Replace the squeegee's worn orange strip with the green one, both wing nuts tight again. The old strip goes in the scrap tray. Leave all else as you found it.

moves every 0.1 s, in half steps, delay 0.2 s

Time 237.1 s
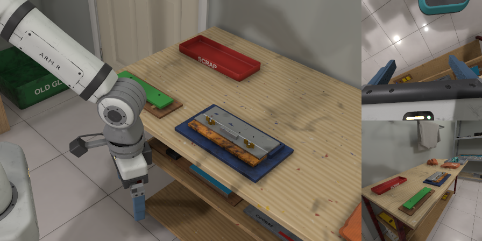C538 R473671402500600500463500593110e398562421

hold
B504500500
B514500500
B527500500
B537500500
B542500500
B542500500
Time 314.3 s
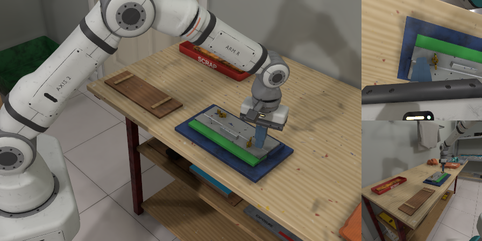C538 R550695468501600500409501541000e472588451

R454500513500476500500
R463500531500476500500
R479498542500476502500
R503500544500476502500
R523500542500474500500
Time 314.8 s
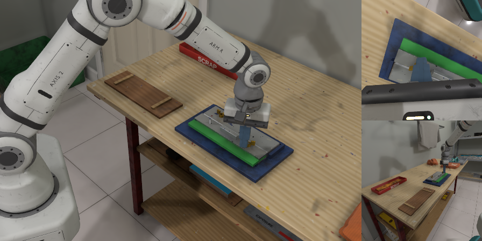C538 R540695473500600500402500519000e467584452

R540500525500474500500
R546500503500476500500
R544500481502476498500
R531500465502476498500
R507498454500476500500
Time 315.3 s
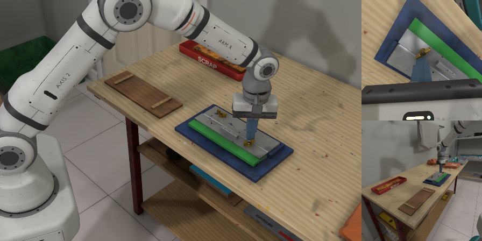C538 R549696476500600500400500500000e472589454

R489498454500476500500
R471500465500476500500
R456500483500476498500
R452500505498476500500
R458500525498476500500
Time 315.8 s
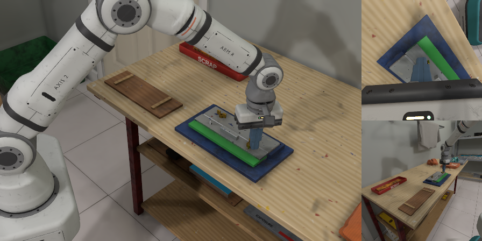C538 R546696468501600501402501479000e469586450

R479500542498476502500
R497502548500476502500
R521500540500476500500
R538500527500476500500
R546500507500476500500
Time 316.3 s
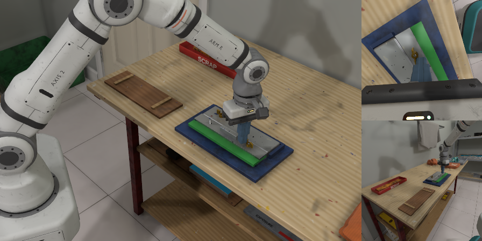C538 R542696476501600500409500459000e468585454

R544500487502476500500
R531500465502476500500
R515500454500476498500
R491500454500476498500
R471498463500476500500
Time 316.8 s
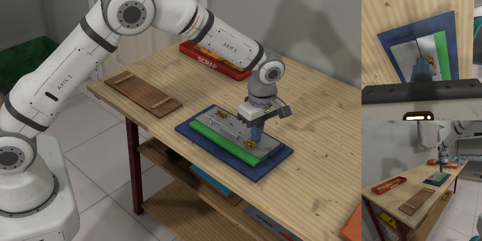C538 R550696472500600500420500440000e473589452

R456500481498476500500
R452500501498476500500
R460500525500476500500
R473500540500476502500
R497500546500476502500
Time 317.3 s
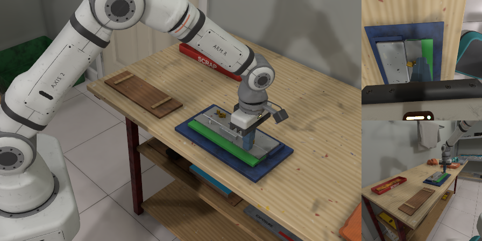C538 R541696470501600500436501424000e467584451

R519500542500476500500
R536500529500476500500
R544500511500476500500
R542500487500476500500
R537500469500476498500
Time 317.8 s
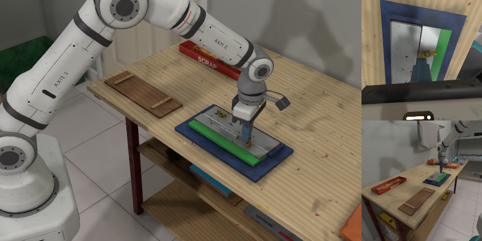C538 R547696477500600500453500412000e471588455

R515500456500476498500
R495500454500476500500
R473498462500476500500
R458500475500476500500
R452500501500476500500
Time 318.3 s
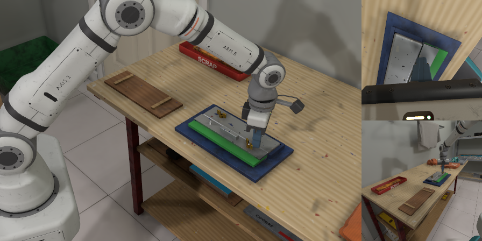C538 R547696468500600500473500404000e472588451

R458500521498476500500
R473500538500478500500
R493500546500482502500
R511500546500488502500
R531500535
